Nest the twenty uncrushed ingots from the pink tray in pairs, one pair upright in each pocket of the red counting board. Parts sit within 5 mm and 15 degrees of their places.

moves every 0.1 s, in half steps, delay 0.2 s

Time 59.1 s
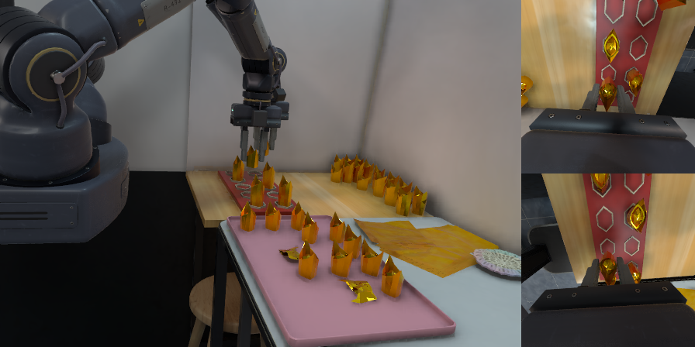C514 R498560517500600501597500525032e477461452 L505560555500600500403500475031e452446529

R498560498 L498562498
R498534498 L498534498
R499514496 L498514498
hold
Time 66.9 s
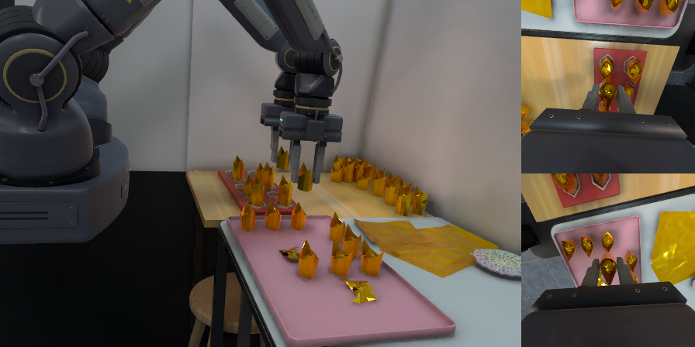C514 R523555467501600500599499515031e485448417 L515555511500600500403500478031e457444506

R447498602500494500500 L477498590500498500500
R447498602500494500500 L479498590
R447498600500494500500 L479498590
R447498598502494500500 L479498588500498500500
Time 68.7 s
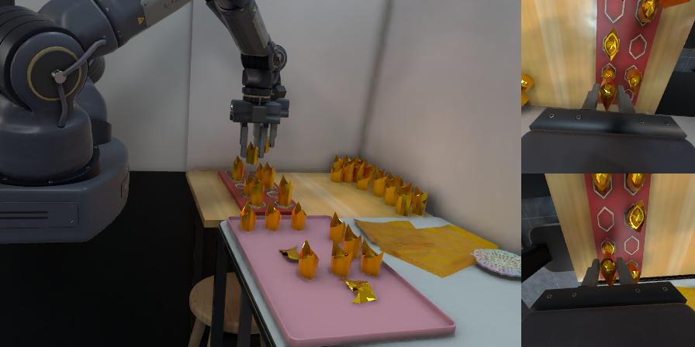C514 R498555517500600500597500525031e476459451 L505556556500600500403500475031e451445529

hold
hold
R498522500 L496522498500498500500
R498546502 L496546499502496500500
R498562502 L496564499502496500500
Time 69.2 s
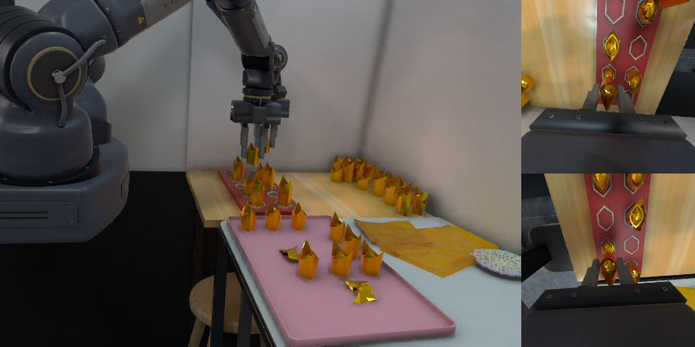C514 R498556517500600500597500525031e476459451 L505556555500600500403500475031e452445529

R498560500502500500511 L498560500500498500510
R498548498 L498546498
R498528498 L498526498
L498512498
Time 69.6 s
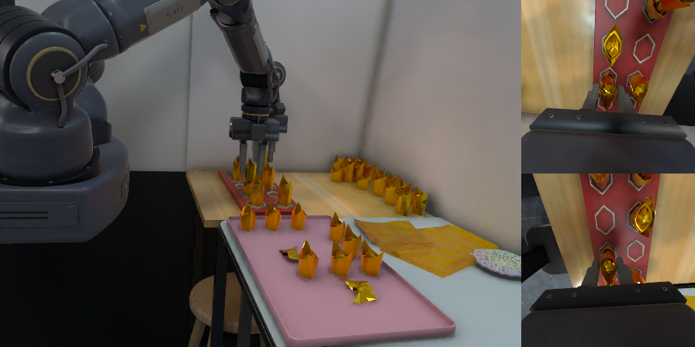C514 R498567517500600500597500525031e478465455 L505568556500600501404500473031e457452530

hold
hold
hold
R500500498
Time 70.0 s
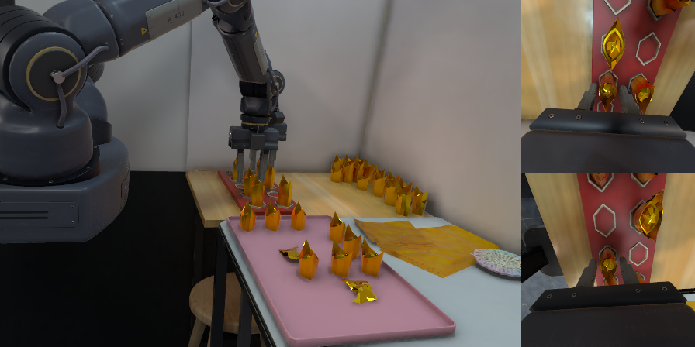C514 R498571517500600501597500525042e478467455 L505572556500600500404500473041e459454531

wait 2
R498498498
hold
R498486498 L498486498
R498468498 L498468498
R502446486 L504446486
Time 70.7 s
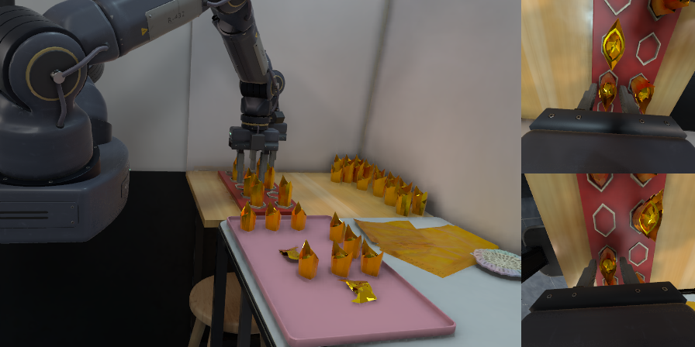C514 R498571517500600501597500525042e478468455 L505571556500600500404500473041e459454531

R506428465500502498500 L510428465
R514432437 L520432438
R521452414500504500500 L529452413500502500500
R525478398500504502500 L537478400500504500500
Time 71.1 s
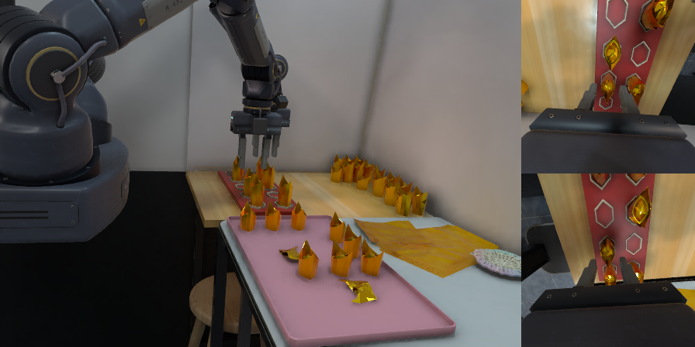C514 R499559513501600501597499525042e478461451 L506560551500600500404500473041e455448528

R528492393500504502500 L540492394500504500500
R525498394500504500500 L537498396500504500500
R525500394498504500500 L535498396500504500500e520510452
R525498394498504500500 L537500396500504500500
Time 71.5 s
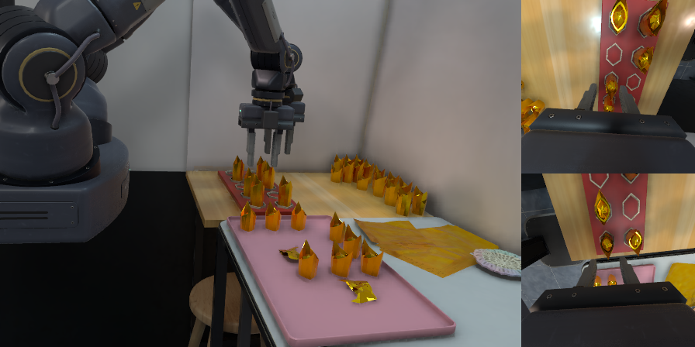C514 R504555492500600501598500522042e480450435 L514555531500600501403500475041e456445517

R525498396500504500500 L537500396500504500500
R525500396500504500500 L537498396500504500500
R525500394500504500500 L537498396500504498500
R525498398500504500500 L537500400500504498500
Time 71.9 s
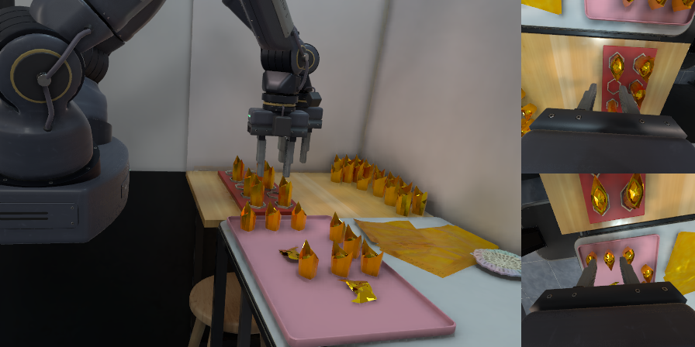C514 R511555467500600501598500519042e481444417 L523556506500600501402500479041e462448502

R525498398498504500500 L535500398498504500500
R525500396498504500500 L537500396498504500500
R525500398500504500500 L537500400500504500500
R525502398500506500500 L537500400500504500500
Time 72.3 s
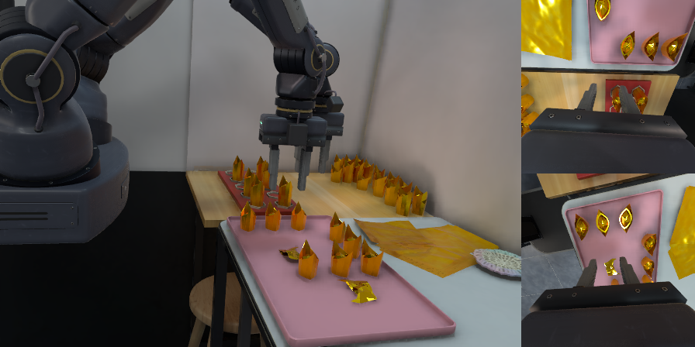C514 R516555448500600501599499516042e480442406 L530556487500600501402500481041e465452493

R524504402 L535504402500504498500
R521510412498504500500 L531512411
R515520427 L525520429498502500500
R512524449500502500500 L518524452498502500500
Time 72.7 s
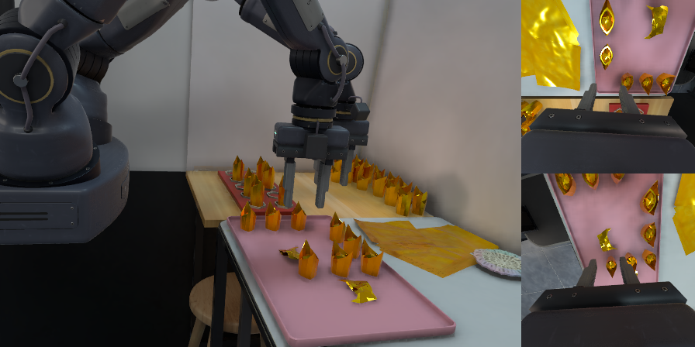C514 R521556427500600501599500513042e479441393 L538557466500600501401500484041e469461481

R505524472 L509524475
R501516492 L501516490
hold
R498500502 L498500502
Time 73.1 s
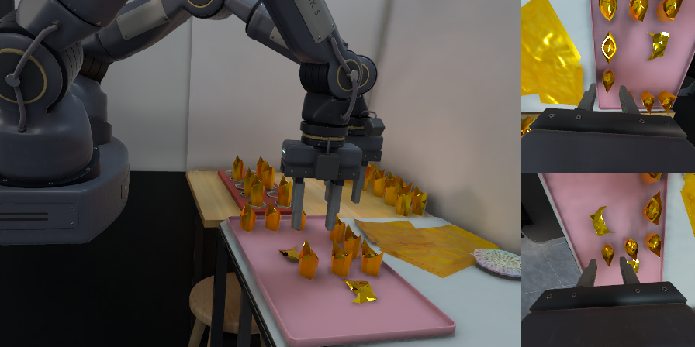C514 R524561417500600501599500512042e480444388 L542562457500600501401500485041e472471475

hold
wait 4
R497498506 L498498504
L497498506
hold
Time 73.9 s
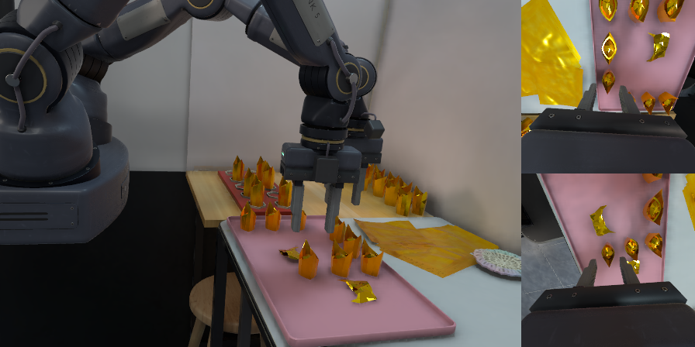C514 R524562417500600501599500512042e481444388 L542562457500600501401500485041e472471475

L498498502
hold
R498500502 L498500500
R498516500498498500500 L496518501500502500500
R498540500498496500500 L496540501
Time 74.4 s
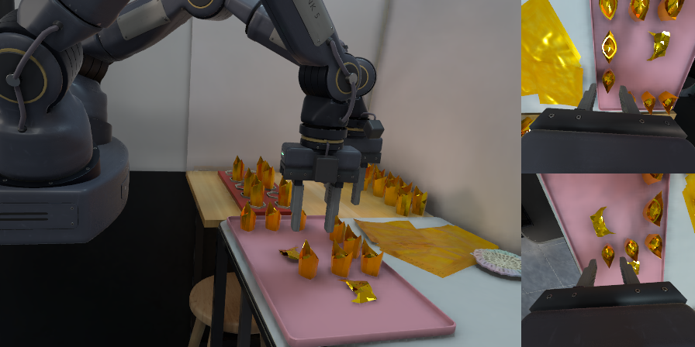C514 R524562418500600501599500512042e481444389 L542562457500600501401500485041e472471476

R498556500 L498556502500502500500
R498560500500498500489 L498560500500502500489
R498548500 L496548499
R498530500 L498530502
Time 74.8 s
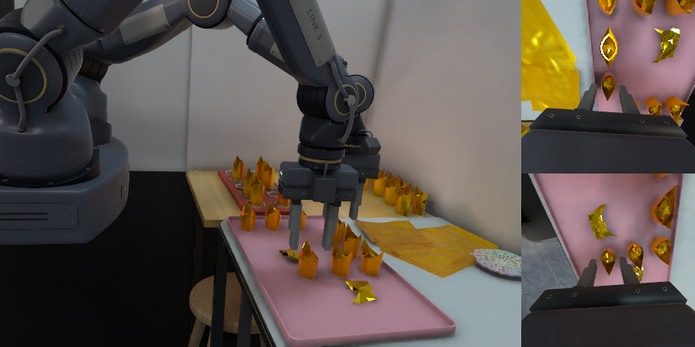C514 R524571418500600500599500514042e485448390 L542571457500600501401500486041e474475475

R498512500 L498510502
hold
hold
R498498502 L498500502
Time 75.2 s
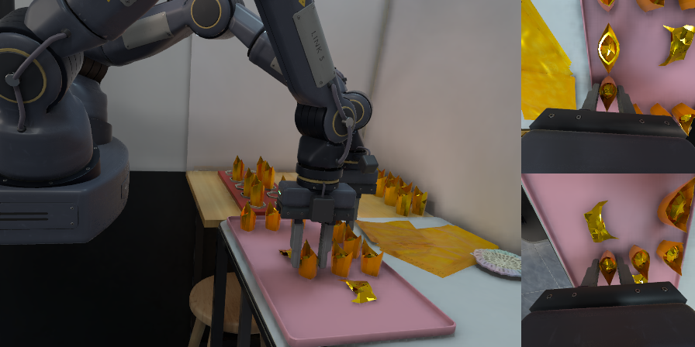C514 R524577418500600500599500514032e489452392 L542577457500600501401500486032e475479475

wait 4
R498478502 L498478502
R498454502 L498456504
R497426512 L493426511
R495412526500498500500 L485412524
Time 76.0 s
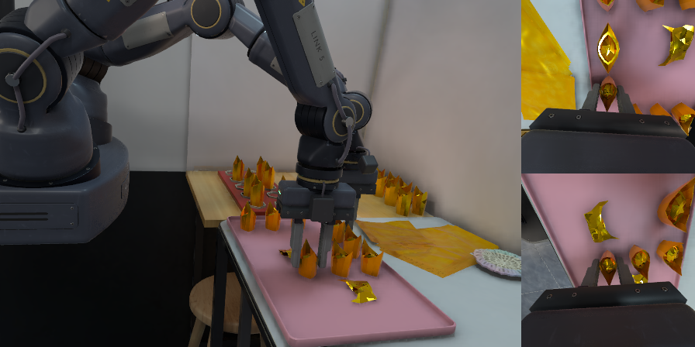C514 R524576418500600500599500514031e489452392 L542576457500600501401500486031e475479475

R494418550 L471416551500498498500
R491442567500498500500 L458440573500496500500
R491466584500498500500 L452464591
R491484588500498500500 L450484596500498500500
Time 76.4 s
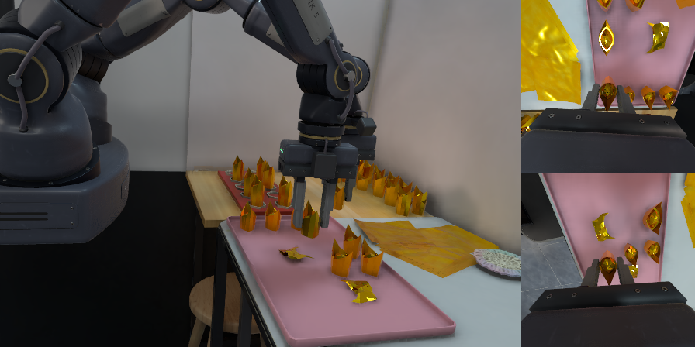C514 R523558425500600501599500515031e480442392 L538559464501600501401501486032e468461481

R488494591500498500500 L449496598500498500500
R488498591500496500500 L447498598500496500500
R489500591 L447498600
R491500590500498500500 L450498596500498502500
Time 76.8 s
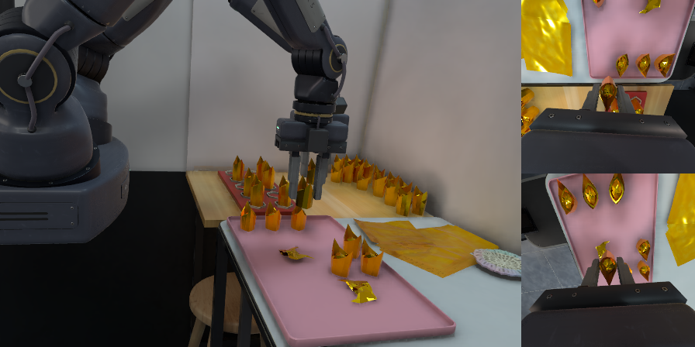C514 R522555440500600500599500517031e481443400 L529555481501600500401501484031e464452489

R491498590500498500500 L450498596500498502500
R489498589500496500500 L450498596502496500500
R489498587 L450498594
R489498587502498498500 L448498596500496500500e474484561
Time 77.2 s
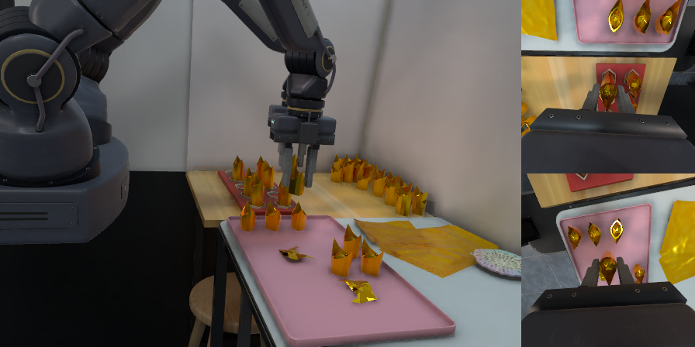C514 R520555462500600500598500519031e484447415 L517555505500600500402500482031e457444503

R491500590500498498500 L447498598
R491500590500496500500 L448498596
R489498587 L450498594502498500500
R491498588502498500500 L450498596502496500500
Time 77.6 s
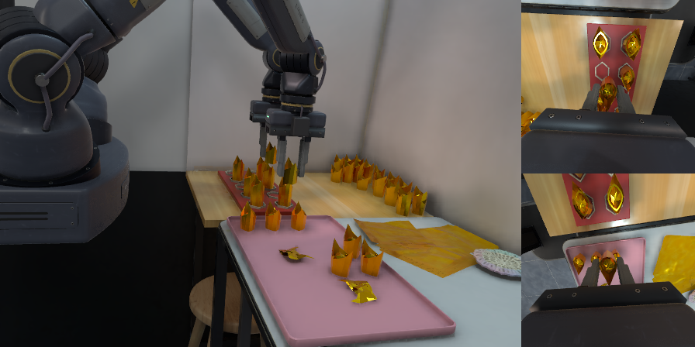C514 R518555479500600500598500521031e485450424 L508555523501600500402501479031e452441513

R491498588502498498500 L450498594
R491500590500496498500 L448498594500496502500
R489500585 L450498590
R490500581500498500500 L453498589500498500500
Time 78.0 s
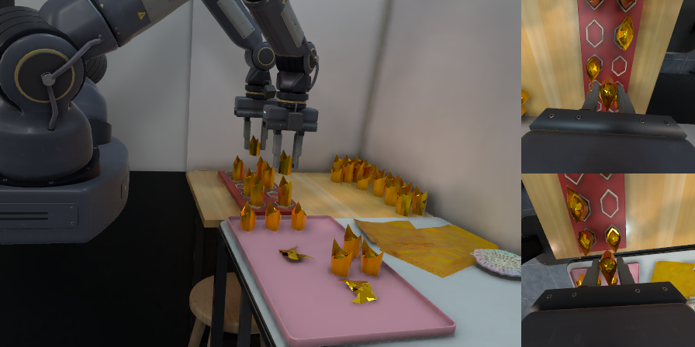C514 R516555498500600500597500523031e484457437 L497555544501600501402501478031e446439524

R491498571502498500500 L458498579502498500500
R493500558 L466500564502498500500
R495502538 L477500541
R497502524 L485502526500498500500
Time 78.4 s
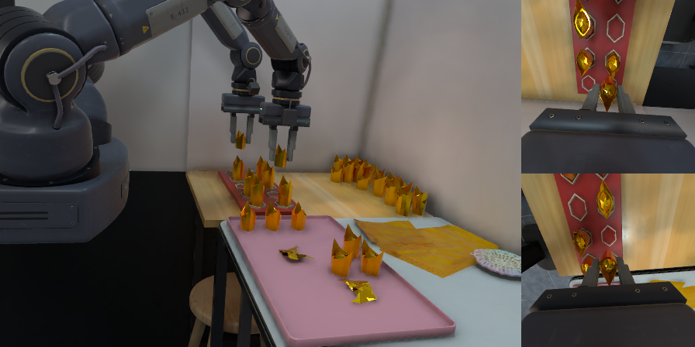C514 R514555515500600500597500524031e482466450 L488555562500600500403500476031e441440533

R499500510 L491500511
hold
R498500498
hold
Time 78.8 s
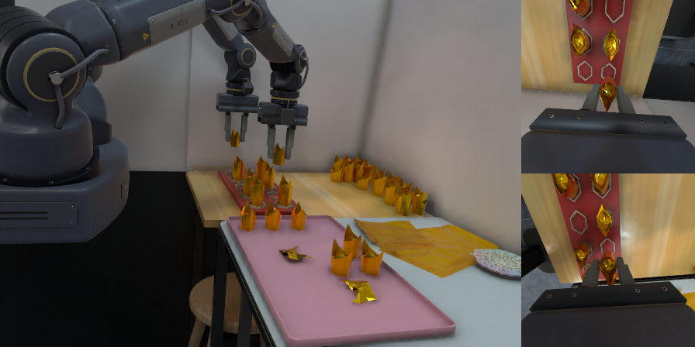C514 R514556522500600500597500525031e481471455 L484556569500600500403500475031e440441536

R498498498500498500500
hold
hold
hold
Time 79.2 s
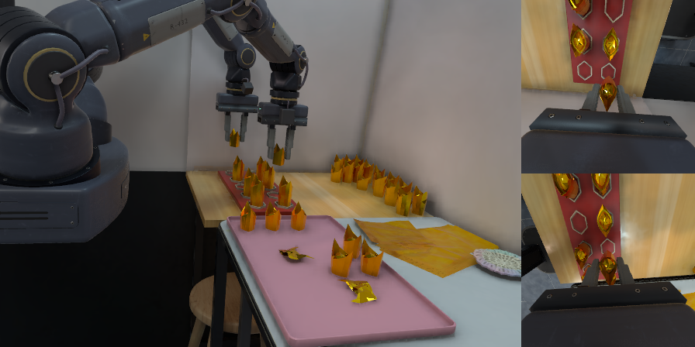C514 R514556522500600500597500525031e481471455 L484556569500600500403500475031e440441536

hold
hold
R499498496 L501498494
R499500494
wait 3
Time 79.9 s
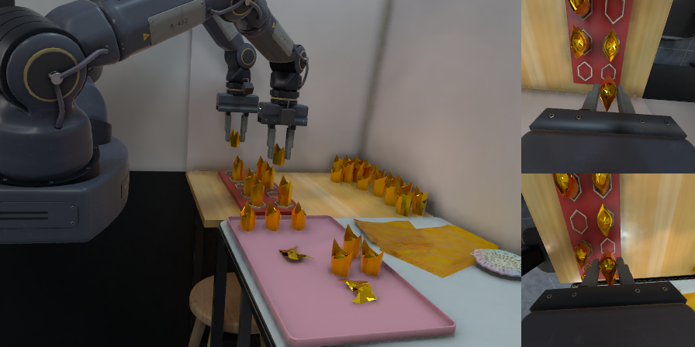C514 R514556521500600500597500525031e481471454 L484556569500600500403500475031e440441536

R498528498 L498530500500502500500
R498560498500498500500 L498562500
R498582498 L498582500500502500500
R500578498500500498511 L500578500500502498511
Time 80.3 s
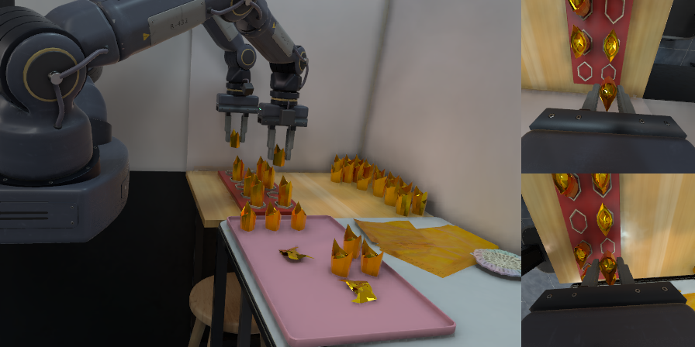C514 R514558521500600500597500525031e481471455 L484558569500600500403500475031e441442536

R498560498 L498560498
R498536498 L498536498
R498514498 L498514498
hold
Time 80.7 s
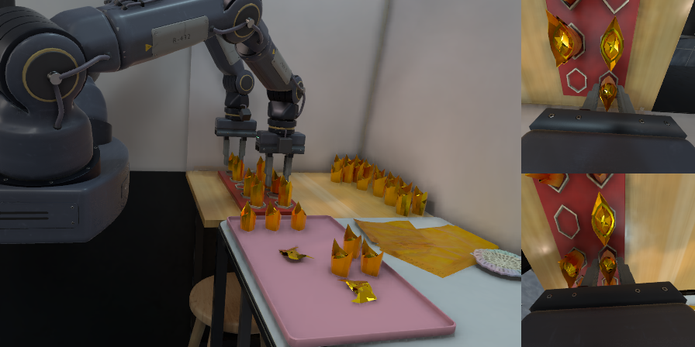C514 R514574521500600500597500526039e483480458 L484574569500600500403500476031e449451541

hold
hold
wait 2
R498476498 L498476498
R499452496 L499452494
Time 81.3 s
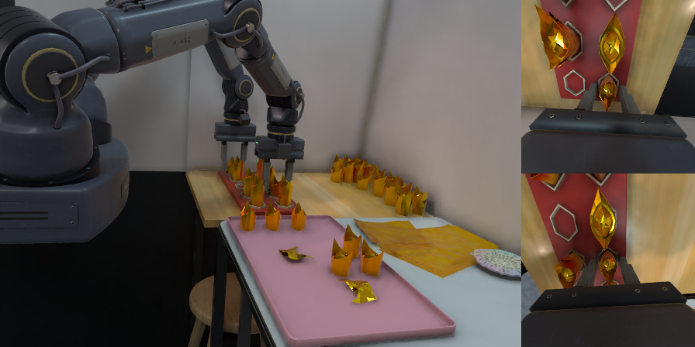C514 R514576521501600500597499526042e483481458 L484576569500600500403500476042e450452541

R502422484500498500500 L500424482
R506410465 L503410462
R514420435 L508420433500502500500
R519446412500498500500 L512446407500504502500
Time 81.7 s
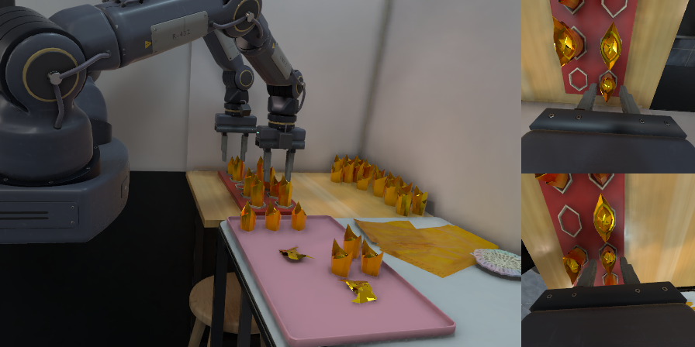C514 R514568520501600500596499526042e482475456 L484568568501600500403501476042e446446538

R523472398500496500500 L514474391500504502500
R524488392 L514488385500504500500e502482452
R524496390500498502500 L512496387e506486454
R524498390500496502500 L512498387500502500500
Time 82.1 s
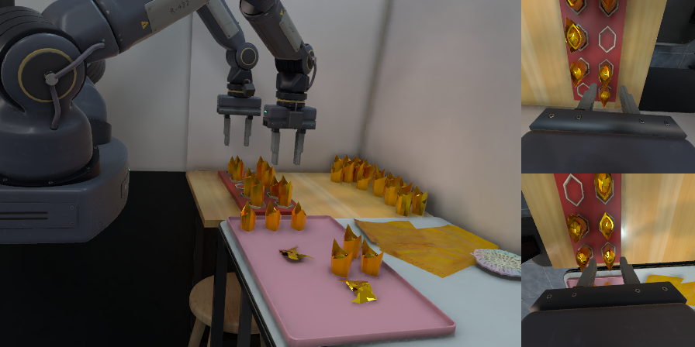C514 R518555504501600500596499528042e484461442 L487556551500600500402500478042e441437527

R524500390500496500500 L513500383500504500500
R524500392500496500500 L513500385
R524498392 L514498387500504500500
R523498394498498500500 L514500387
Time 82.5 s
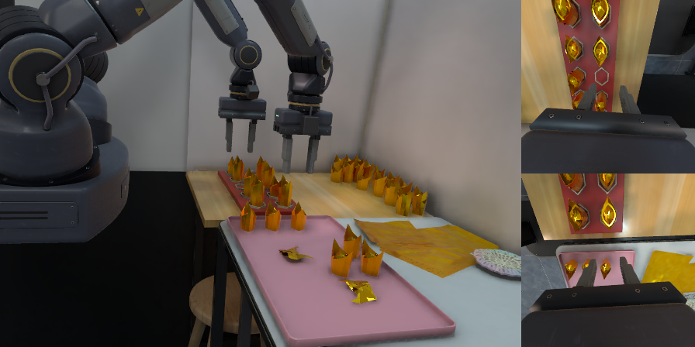C514 R523555481500600501595500531042e487454426 L490556527500600501402500481042e443435516

R524498392498496500500 L515500385498504500500
R521498394500496500500 L512498389
R521498394 L512498387498504500500
R523498394500498500500 L514500387500504500500
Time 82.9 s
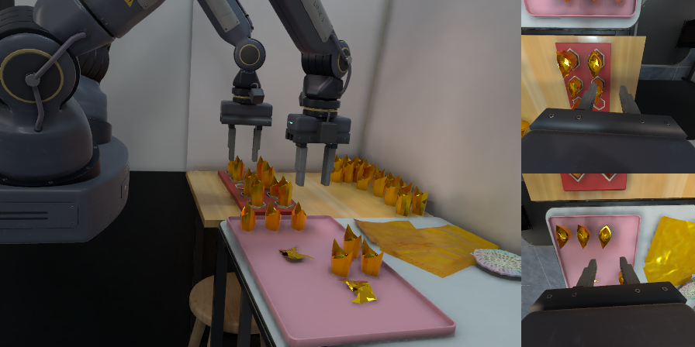C514 R528555459500600500594500533042e487450411 L493556503500600501401500483042e445434503

R523502394500496500500 L514504389500504500500
R521506398 L514506393
R517514413498498500500 L510514406
R514520433498498500500 L507522428498502500500
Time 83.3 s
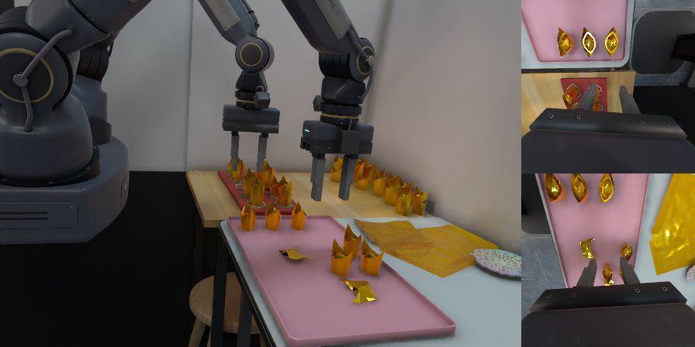C514 R534556434500600501594500535042e486448394 L496556476500600501401500486042e448438485

R509526461 L503524458
R504522480 L502522482500502498500
R499512496 L499512496
L498504500
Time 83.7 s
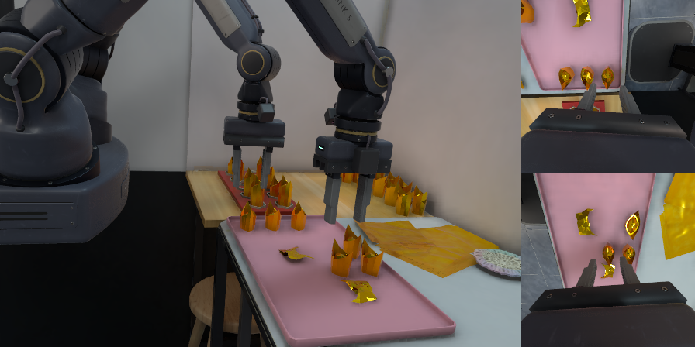C514 R537560422500600500593500536042e487450390 L498560464500600500401500487042e450441478

hold
hold
hold
hold
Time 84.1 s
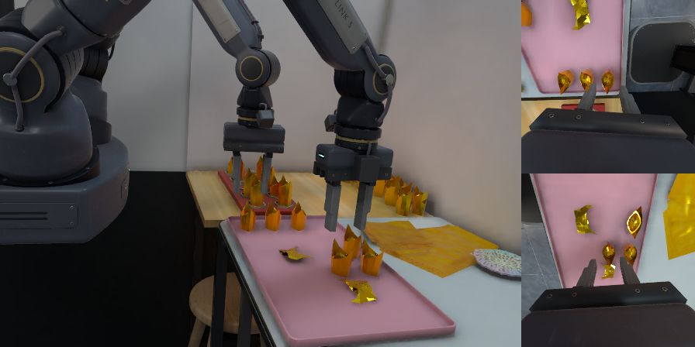C514 R537562421500600500593500536042e488451389 L498562463500600501401500487042e451442477

hold
R498498504 L497498506
hold
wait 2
R500522502500498500500 L498522502498498500500
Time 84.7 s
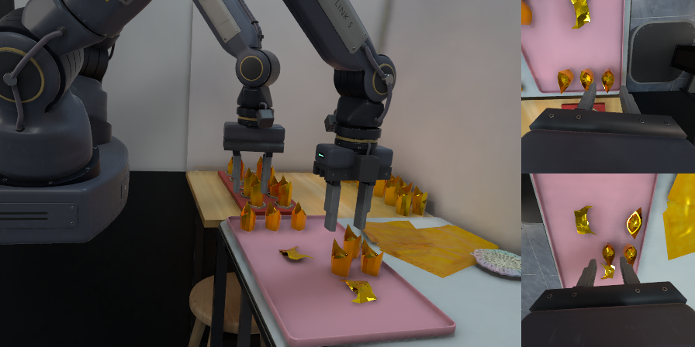C514 R537561421500600500593500536042e488451390 L498562463500600501401500487042e451442477

R499546504 L498546502498496500500
R500562502 L498562504500496502500e539538495
R498562502500500498489 L498560502500498500489
R498546502 L498544502
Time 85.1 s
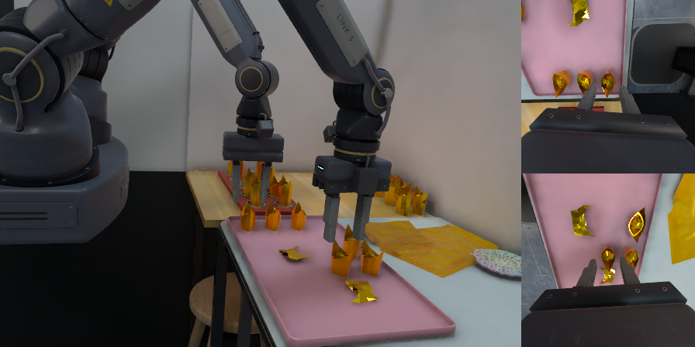C514 R537568422500600500593500537042e490453390 L498568464500600500401500485042e453445477

R498526502 L498526500
R498508500 L498510500
hold
hold
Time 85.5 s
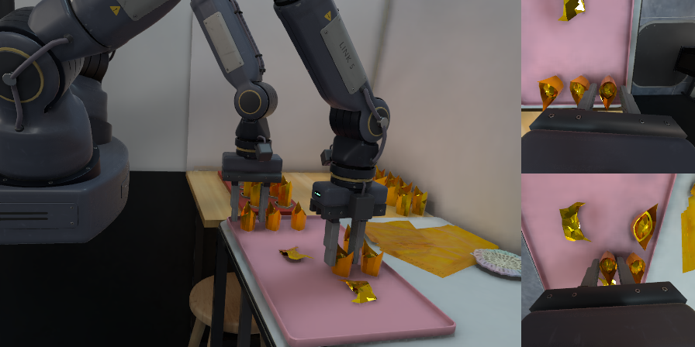C514 R537577422501600500593499537032e494459392 L498577464500600500401500485036e459451475

hold
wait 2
R498478502 L498478502
R498454504 L498454504
R494426513 L496428514500498500500
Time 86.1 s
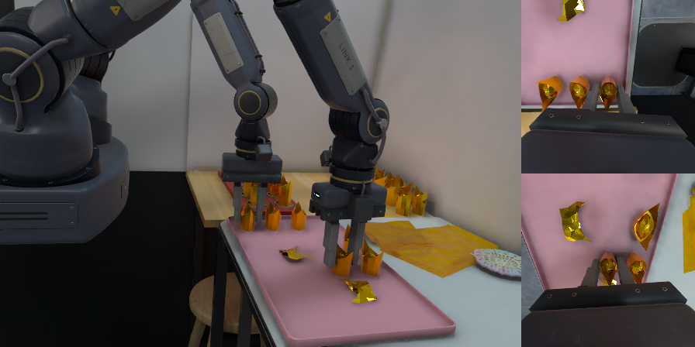C514 R537577421500600500593500537032e494459392 L498577464500600500401500485031e459451475

R492410529 L494412531
R485418559 L490420561
R480442582500502502500 L487444587500498500500
R475468600500504502500 L485468605
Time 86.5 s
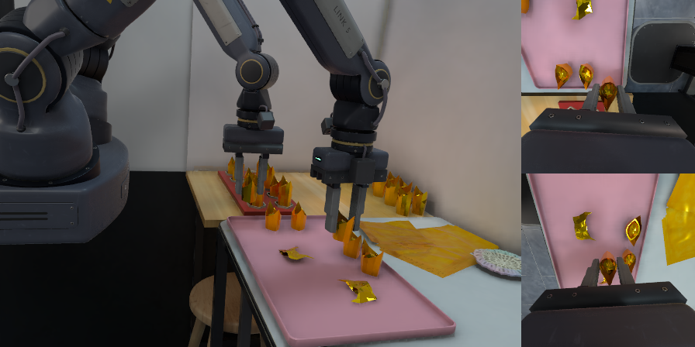C514 R536561425501600500593499537032e489451391 L498561468500600500401500484031e452442480

R475486602500504500500 L484488607500496500500
R473496603500504500500 L484496609
R473498605500504500500 L482498611
R473498605500504500500 L482500611502496500500
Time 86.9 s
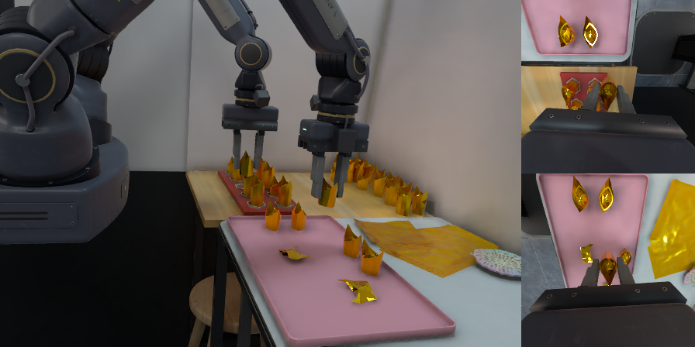C514 R531555449500600500594500534032e487449404 L494556492500600500402500482031e446435497

R473498603 L484500611
R473498603502504500500 L484498611500496500500
R473498603 L482498609e490504567
R473498603500504498500 L482498609500498500500e490508563
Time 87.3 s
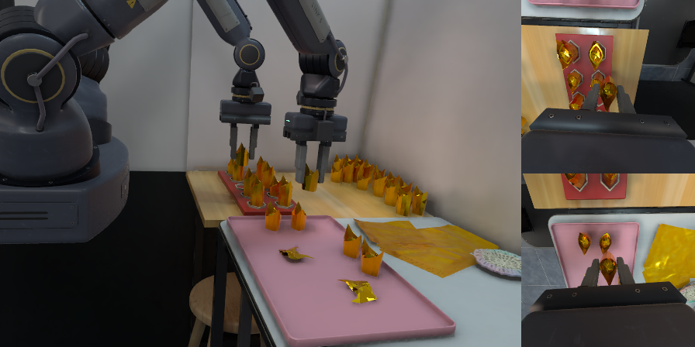C514 R526555468500600500595500532032e488451415 L492556513500600500402500480031e445434506

R473500603500504498500 L484498611502496500500e491510559
R475500602500504500500 L484498609502496500500e493512554
R475498602 L485500607
R473498601502504500500 L485500607500498500500
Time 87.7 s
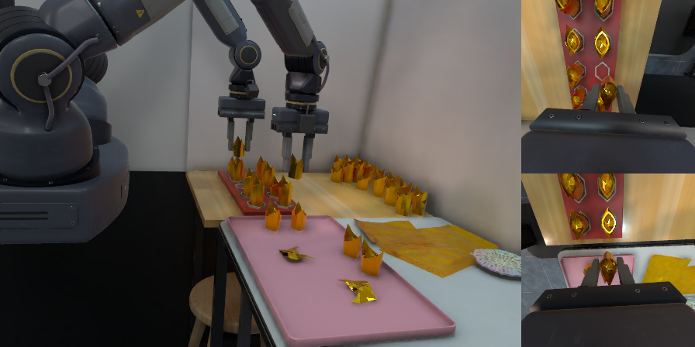C514 R521555490500600500596500529032e486455430 L488555537500600500403500478031e442435520

R473498599 L485498603500496500500
R477500584 L487498589
R482500566500502500500 L489500573502498500500
R488502547 L492502551
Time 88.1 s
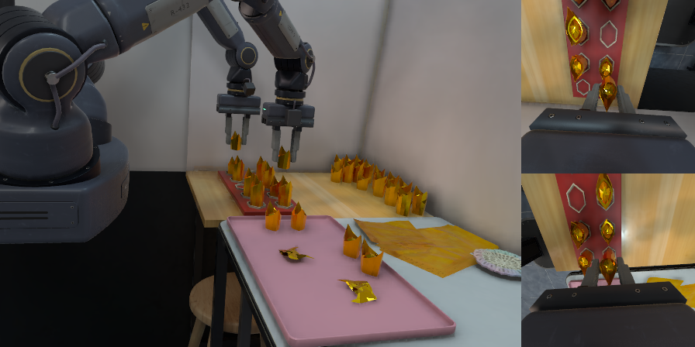C514 R516555512500600500596500527032e484463446 L485556559500600499403500476031e440438531

R490502529 L494502530
R495502511 L497500512
R498498502 L498498502
hold
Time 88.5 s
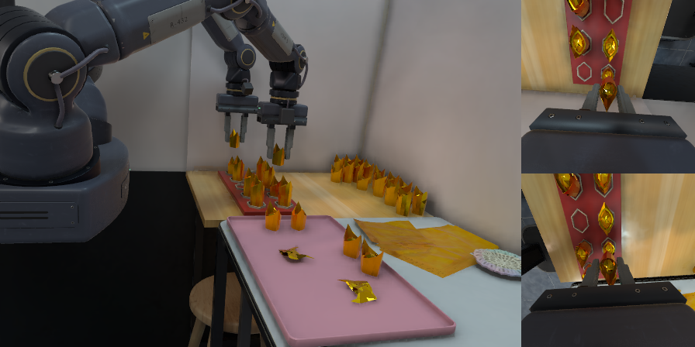C514 R513556521500600500597500526032e481470454 L484556569500600500403500475031e440441536

hold
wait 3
R501498494 L499498494
hold
hold
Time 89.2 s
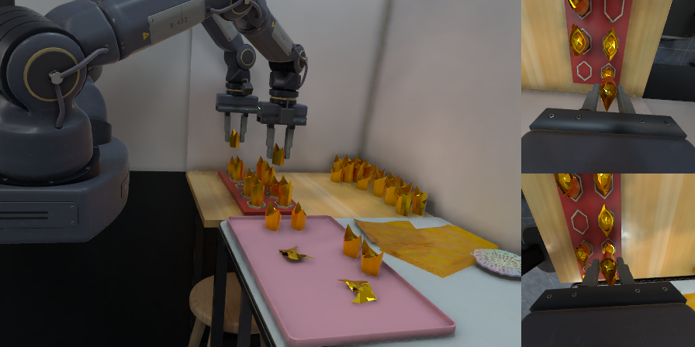C514 R513556521500600500597500526032e481470455 L484556569500600500403500475031e440441536

hold
R498522500500502498500 L500522498500498500500
R498548502 L500546500
R500564502 L500560502
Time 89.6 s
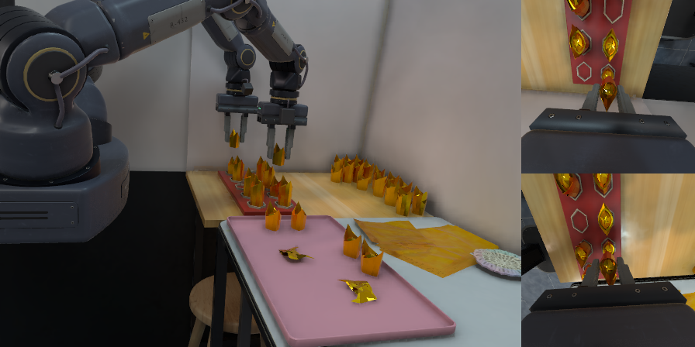C514 R514556521500600501597500526032e481470454 L484557569500600500403500475031e440441536

R500560500500500500510 L498558500500500498510
R498548498 L498546498
R498526498 L498526498
R498510498 L498510498
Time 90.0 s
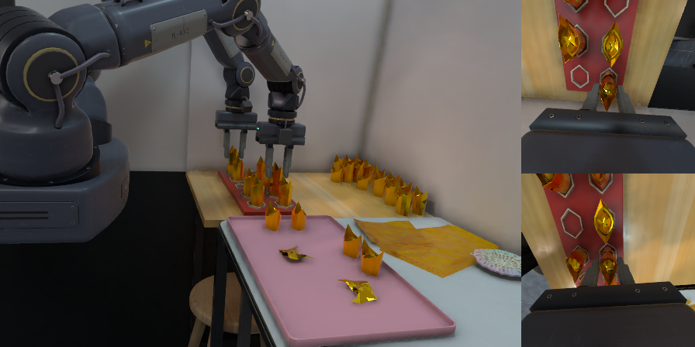C514 R513569522500600500597500525032e482476457 L484569569500600500403500474031e446447539

hold
hold
hold
R498478498 L500478498
R501456494 L501454494
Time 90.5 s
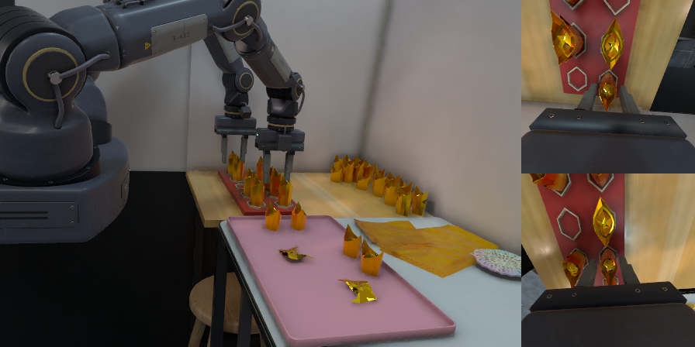C514 R513571522500600500597500525042e482478458 L484572569500600500403500474041e448449540

R507434475 L507432475
R514426451 L516426452500502500500
R525442427500498500500 L530444425500506500500
R534466407500496500500 L536466406502506502500
